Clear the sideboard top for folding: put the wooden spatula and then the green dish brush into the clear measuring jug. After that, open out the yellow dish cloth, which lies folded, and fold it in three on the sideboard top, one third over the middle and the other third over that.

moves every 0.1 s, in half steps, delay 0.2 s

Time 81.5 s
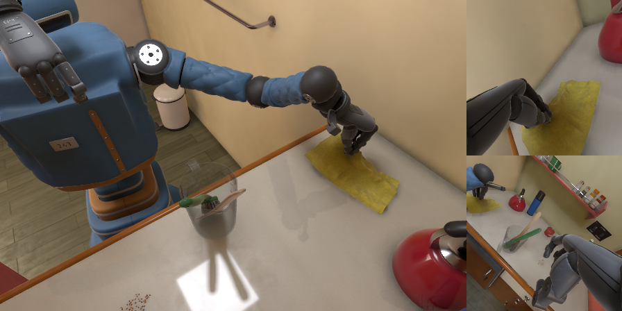C547 R425570352500600500568500427028t517516608i527577609m506544575r487540566e339547341 L564632376502600500402502482000t515459624i523454623m506448625r487452621e511627432

L521530519501486498500t504477491i499510496m500509496
L518530515501492498500t504479492i499509496m500508496
L513526511t504481493i499508497m500508497
L509520510500498500500t503482494i499507497m500507497
L504510506t503482494
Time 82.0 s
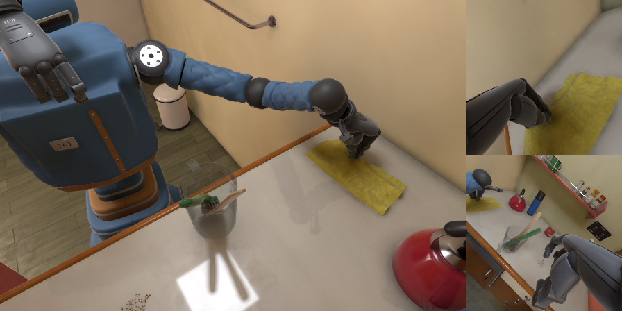C547 R425570352500600500568500427028t517516608i527577609m506544575r487540566e339547341 L570641380502600501404503472000t515460625i523453624m506448625r487452621e510630435

Lt503483494i499507497
hold
Li499506497m500506497
Lt503484495
Lt502490496i500501499m500502498r500497501
Lt502500498i501492501m500495499r499491500
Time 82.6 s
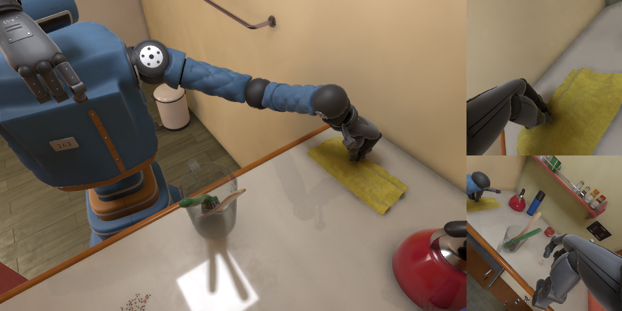C547 R425570352500600500568500427028t517516608i527577609m506544575r487540566e339547341 L571643381502600501404503471000t515460625i524453624m506448626r487452621e510630435

Lt501508499i501486501m500490499r499490500
Lt501509500i501485502m500490500r499492500
Li501488500m500494500r499492500
Li501493500
hold
